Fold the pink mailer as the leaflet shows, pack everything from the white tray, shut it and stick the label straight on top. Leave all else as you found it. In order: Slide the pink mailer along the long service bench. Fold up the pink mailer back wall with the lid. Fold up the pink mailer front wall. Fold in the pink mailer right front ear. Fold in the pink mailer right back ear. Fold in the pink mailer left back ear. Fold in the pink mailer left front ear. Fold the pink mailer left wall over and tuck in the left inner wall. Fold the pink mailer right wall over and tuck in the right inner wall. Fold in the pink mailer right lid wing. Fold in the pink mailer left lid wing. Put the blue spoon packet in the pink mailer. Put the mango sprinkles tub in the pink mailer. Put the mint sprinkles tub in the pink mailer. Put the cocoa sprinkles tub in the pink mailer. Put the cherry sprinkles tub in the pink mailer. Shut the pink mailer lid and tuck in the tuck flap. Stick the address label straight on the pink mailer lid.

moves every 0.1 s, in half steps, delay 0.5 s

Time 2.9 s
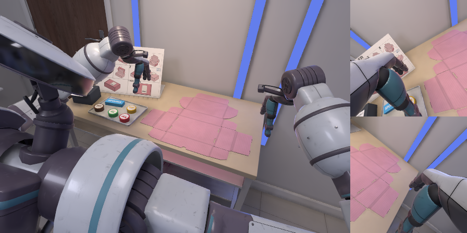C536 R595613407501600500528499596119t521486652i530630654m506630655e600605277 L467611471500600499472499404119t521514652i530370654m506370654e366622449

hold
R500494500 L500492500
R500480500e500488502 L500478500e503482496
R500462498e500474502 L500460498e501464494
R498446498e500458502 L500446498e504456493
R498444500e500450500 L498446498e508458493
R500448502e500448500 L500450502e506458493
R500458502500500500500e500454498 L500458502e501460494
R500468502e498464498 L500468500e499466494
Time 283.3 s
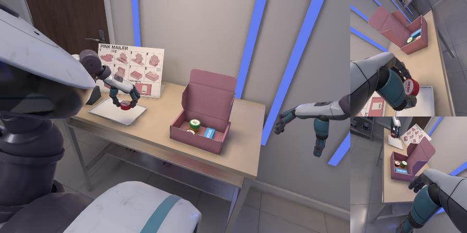C536 R609609375500600500443500582110t521492653i530623654m506623655e614596253 L450631457499598521400501493045t521476653i530410654m505412654e324593396

L600498464500512498500
L598500461500508498500
L597500455e578506528
L594500450e578502527
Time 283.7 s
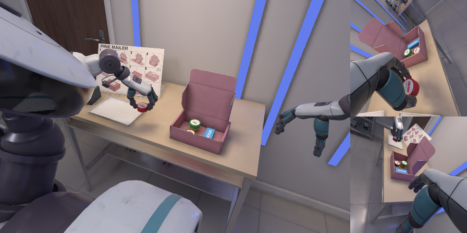C536 R609609375500600500443500582110t521492653i530623654m506623655e614596253 L472630450501598521400500504045t521476653i530410654m505412654e339595406

L595502448502502500500e581506523
L594506450e584510520
L592514460500500498500e583512515
L585530473
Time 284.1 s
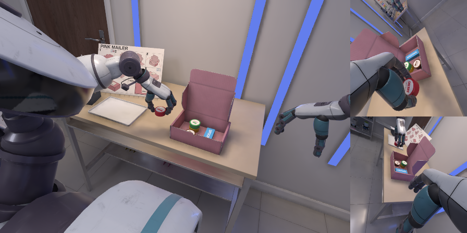C536 R609609375500600500443500582110t521492653i530623654m506623655e614596253 L493630442503598520401500512045t521476653i530410654m505412654e357599414

L565558501
L539576527
L515564526
L502540511
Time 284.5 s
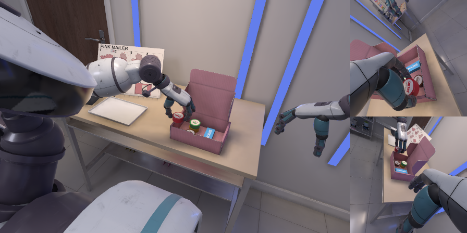C536 R609609375500600500443500582110t521492653i530623654m506623655e614596253 L514631432502598521401500512045t521476653i530410654m505412654e375600419

L498526502
L498524500
L500516502
L500506502
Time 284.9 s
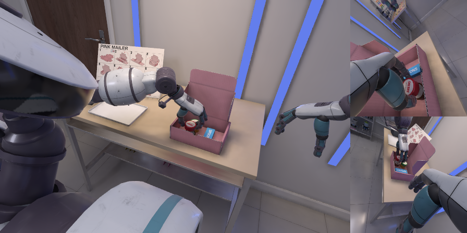C536 R609609375500600500443500582110t521492653i530623654m506623655e614596253 L526643433502598520401500512045t521476653i530410654m505412654e388606420

hold
hold
R491518533504488503500t500499500i500502500m500502500 Lt502491499i499506499
R482536568507476508500t500496499i500501501m500505500 Lt501497500i500502500m500501500
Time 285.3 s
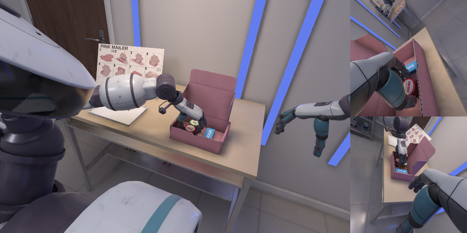C536 R609609375500600500443500582110t521492653i530623654m506623655e614596253 L526649433503598521401500512045t521476653i530410654m505412654e388610419

R478548587506472509500t500494499i500503500m500507500 Lt499500500i500499500m500499500
R478546587507472508500i500504499 L501498504t499501500
R475542583507472508500 L500470500i500499500m500499500e501478506
R475540581509472508500i500503499 L499440496t500501500i500499500m500499500
R475540581509472508500 L499410485t500503500i500497500m500497500
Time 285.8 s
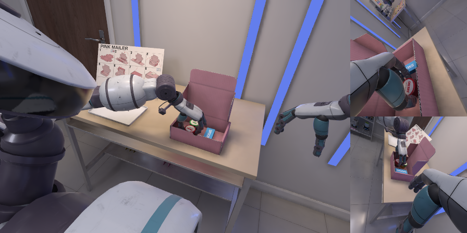C536 R608610377499600501441499580111t521492653i530624654m506623655e614598256 L526649433503598521401501512045t522476653i530410654m505412654e388610418

R475542583509474508500 L499404477t500507500i500493500m500491500
R475542583507474508500 L499434484t500509500i500491500m500488500
R474540576507476506500 Li500492500m500490500
R484524550505484503500 Lt500503500
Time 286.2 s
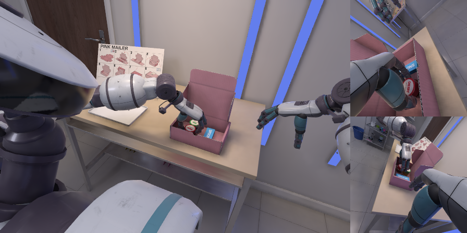C536 R603620396492600505425490566119t521486652i530628654m506630655e611609277 L526647434503598521401500512048t521478653i530408655m505410655e388608419

hold
R500498498 L500498498m501499500
Re506494493
hold
